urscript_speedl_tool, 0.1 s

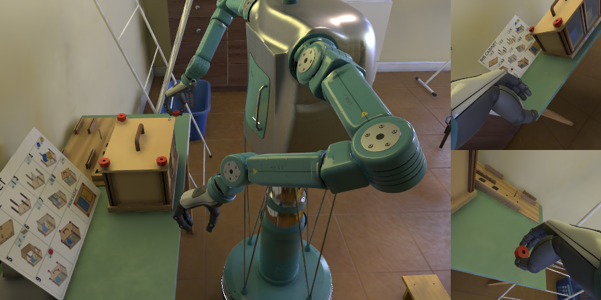R -208 772 1388, 2 99 -10, -97 4 24, 24, tips 15 28 124, 24 67 125, 7 66 125. L -66 663 641, 1 100 -1, 97 -1 -22, 34, tips 15 -22 124, 24 -71 125, 6 -71 126. Base. Camera 1597, 0 57 82, 100 1 0

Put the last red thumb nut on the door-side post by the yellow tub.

speedl(in_tool([0.159, -0.020, -0.077, 0.11, 0.22, -0.67]), a=5) # right
rq_move(232) # right
set_thumb([0.000, 0.000, 0.000]) # right
set_index([0.000, 0.000, 0.000]) # right
set_middle([0.000, 0.000, 0.000]) # right
speedl(in_tool([0.000, 0.000, 0.000, 0.00, 0.00, 0.00]), a=5) # left
rq_move(167) # left
set_thumb([0.000, 0.000, 0.000]) # left
set_index([0.000, 0.000, 0.000]) # left
set_middle([0.000, 0.000, 0.000]) # left
set_base([0.000, 0.000, 0.00])
